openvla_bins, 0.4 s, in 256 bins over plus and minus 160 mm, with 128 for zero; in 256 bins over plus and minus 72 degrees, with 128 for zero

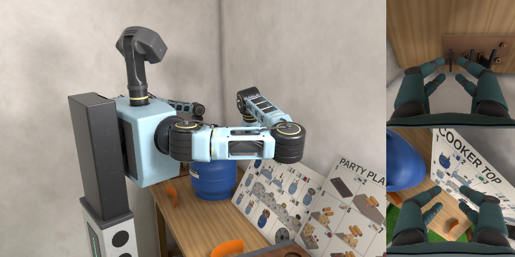R 238 75 1262, 19 83 52, 86 11 -49, 32, tips 19 -24 131, 19 24 131, -19 24 131, -19 -24 131. L 32 109 1770, 5 95 30, -92 16 -35, 20, tips 19 18 131, 19 -18 131, -19 -17 131, -19 17 131. Base. Camera 1466, -5 -95 -31

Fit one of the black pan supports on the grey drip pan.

128 128 128 128 128 128 71 128 128 128 128 128 128 128 128 128 128 128 128 129 149 135 129 127 128 46 128 128 128 128 128 128 128 128 128 128 128 128 128 128 128
